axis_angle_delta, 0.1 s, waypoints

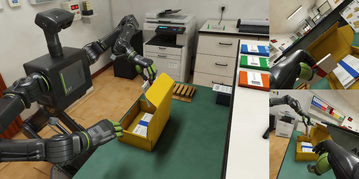R 461 -234 957, -11 51 -85, 44 79 42, 47, tips 15 16 124, 21 78 126, 4 78 125, -13 78 122, -27 81 109. L 480 115 1013, 37 -5 -93, -92 12 -38, 2, tips 15 -39 123, 20 -56 125, 4 -56 124, -12 -55 121, -26 -55 109. Base. Camera 798 -637 1460, -40 75 -52, 89 44 -5

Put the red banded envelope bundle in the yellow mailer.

right position: 0.0 0.0 -0.1; rotation: 0.81 -0.53 -0.25 0.1; gripper: 4.7; thumb: 0.0 0.0 0.0; index: 0.0 0.1 0.0; middle: 0.0 0.0 0.0; ring: 0.0 0.0 0.0; little: 0.0 0.0 0.0
left position: 1.4 -9.4 -0.5; rotation: -0.46 -0.88 -0.12 0.4; gripper: 0.0; thumb: 0.3 -2.7 -1.3; index: 0.1 1.7 -0.7; middle: 0.1 0.5 -0.3; ring: 0.1 0.3 -0.1; little: 0.0 0.0 0.0
base: 0.0 0.0 0.0
